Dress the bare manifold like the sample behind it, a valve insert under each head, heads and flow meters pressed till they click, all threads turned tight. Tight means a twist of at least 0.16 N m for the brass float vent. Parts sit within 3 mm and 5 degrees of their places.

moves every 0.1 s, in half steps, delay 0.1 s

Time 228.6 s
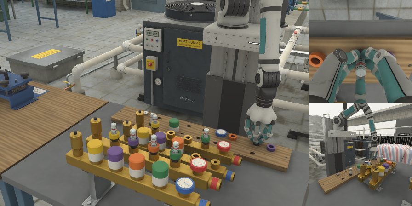C528 R604670496500600500513500401013t500485648i514496648m509512648r492512648l487496648e601513537

R501496503t500511494i485505491m492488492r509488491l513504491
R501478503m492489492l512504492
R498456503
R490430500i487504492
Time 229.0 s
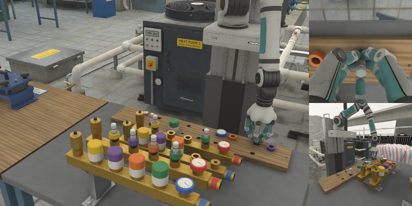C528 R604667496500600500513500401011t500487647i513496647m508511647r492511647l488496647e600510540

R480412498
R457410495
R435418492
R415434485
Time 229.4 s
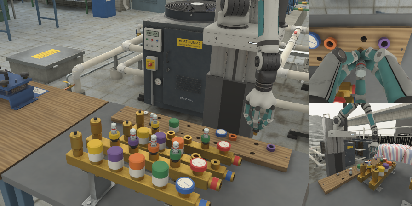C528 R597649495500600500513500401011t500487647i513496647m508511647r492511647l488496647e595498549

R404450480
R399464481
R395476483
R393486482
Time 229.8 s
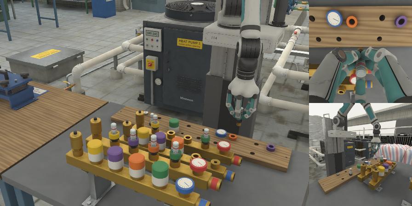C528 R576640491500600500513500401011t500487647i513496647m508511647r492511647l488496647e584496553

R392492481
R392498481
R393504482
R398510482
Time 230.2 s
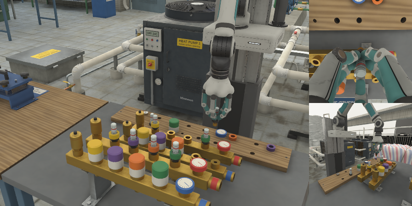C528 R553639486500600500513500401011t500487647i513496647m508511647r492511647l488496647e573501551

R407516484
R430520488
R456522494
R478512500
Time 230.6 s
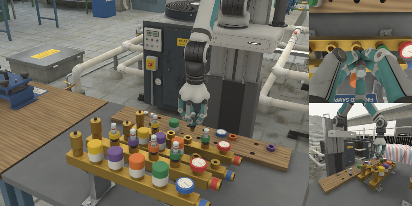C528 R535643482500600500513500401011t500487647i513496647m508511647r492511647l488496647e565508548

R493502503
hold
hold
hold
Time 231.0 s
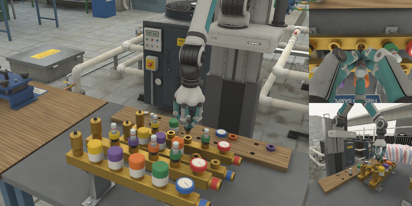C528 R534644482500600500513500401011t500487647i513496647m508511647r492511647l488496647e565509547

hold
R500508500
R501518498i487505492l512503493
R501520498
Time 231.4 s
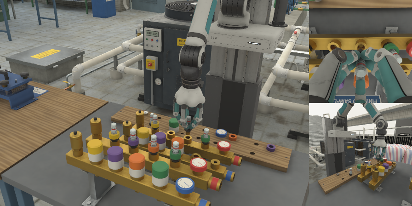C528 R534646482500600500513500401011t500487647i513496647m508511647r492511647l488496647e564510546

R500516500
R498516503
R498516503
R499516502
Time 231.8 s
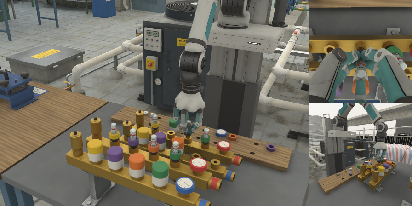C528 R534650482500600500513500401011t500487647i513496647m508511647r492511647l488496647e564513545

R499516502
R499518502
R499522502
R499532504
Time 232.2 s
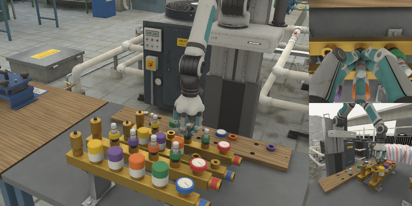C528 R534653482500600500513500401010t500487647i513496646m508511646r493510647l488496646e563515544

R499538504
R501538503
hold
R499526504
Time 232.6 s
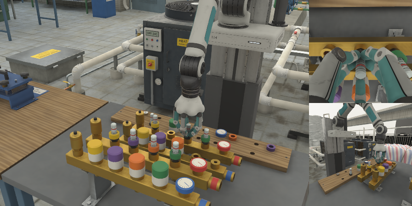C528 R534653482499600499513499401010t500486647i513495646m508510645r493509646l488495646e563515543

R499516504
R499506502
R499498502
R499496502
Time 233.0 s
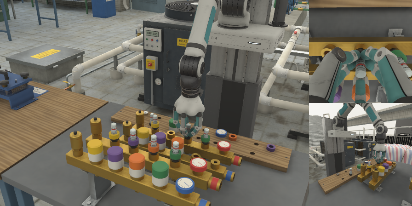C528 R534653482500600500513500401010t500486647i514495646m508510646r493510646l488495646e563515544

hold
hold
R499498504
hold
hold
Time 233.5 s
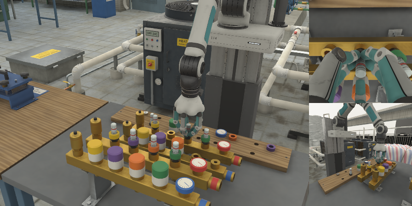C528 R534653482500600500513500401010t500486647i513495646m508511646r493510646l488495646e563514544

hold
R499498502t500506497i492503496m495494496r505493496l507503496
R499498502500498500500t500501499i499500499m499499499r501499499l501500499
Rt500499500i501500500m500501500r500501500l499500500
R499498502m500501500r500501500
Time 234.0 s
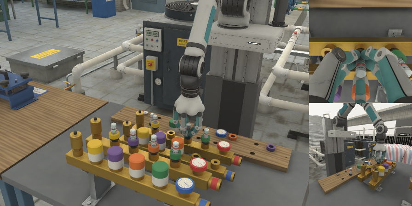C528 R534653482500600500514500401013t500484647i515495647m509512646r492511647l487495647e563514544

Rt500499500m500501500r500501500l499500500
Ri501500500m501501500r499501500
Rt500496499i504499499m503503499r497503499l496499499
R499494502t500494500i507498500m504505500r496506500l494498500
R499472502t500495499m503504500
R499446504i503499501l496499501
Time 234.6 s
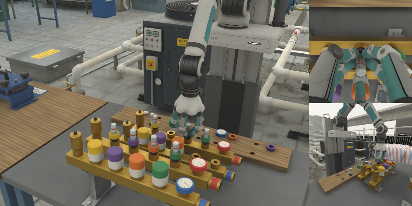C528 R534651481500600500514500401025t500479647i521493647m512516646r488516646l482493646e563513545

R498420506
R495404511i499500500
R483402527
R471412548
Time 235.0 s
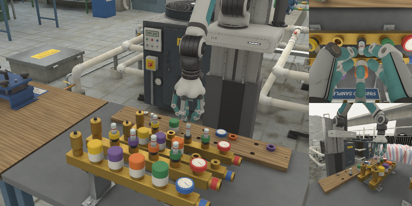C528 R532632484500600500513500401027t500478646i521493647m513517646r487517647l480493647e566501553

R456444570
R446478584
R442508591
R443526589
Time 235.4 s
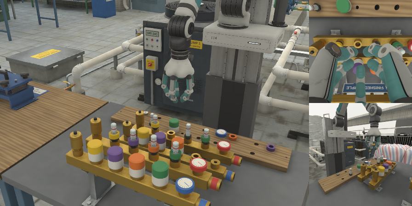C528 R521625500500600500513500401027t500478646i521493647m513517646r487517647l480493647e563494564

R445542586
R449550584
R451556581
R452560576
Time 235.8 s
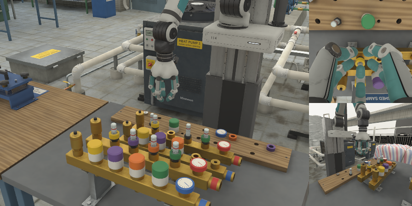C528 R510636518500600500514500401027t500478646i521493647m513517646r487517647l480493647e555496568

R455562571
R463562564
R472552547
R482540529
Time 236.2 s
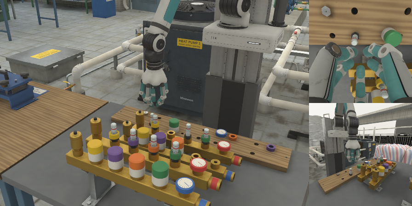C528 R502649531501600500514500401027t500478646i521493647m513517646r487517647l480493647e545502569

R494520513
R499506504
hold
hold
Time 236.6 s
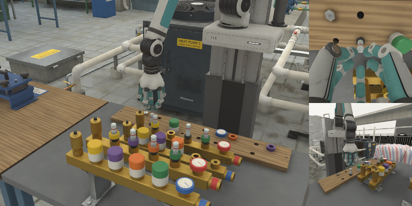C528 R501652533500600500514500401027t500478646i521493647m513517646r487517647l480493647e543504569

hold
hold
R503498502
hold
R502498501
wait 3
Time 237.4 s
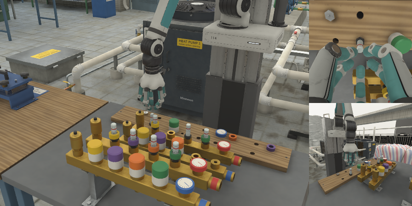C528 R501652532500600500514500401027t500478646i521493647m513517646r487517647l480493647e543504569

R501520503
R501542506
R499550504
R499546502
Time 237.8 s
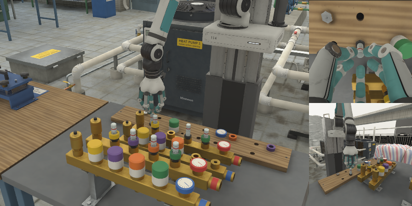C528 R501659533500600500514500401027t500478646i521493647m513517646r487517647l480493647e540509566

R501546503499502502500
R501544503
R502532501
R502520501
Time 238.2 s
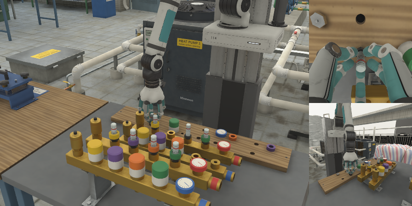C528 R501669533500600500513500401027t500478646i521493647m513517646r487517647l480493647e537515564

hold
R501502503
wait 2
Rt500501501i498501500m499499501r501498500l502501500
Rt500504501i495502500m497497501r503495500l505502500
Rt500505500i495502500
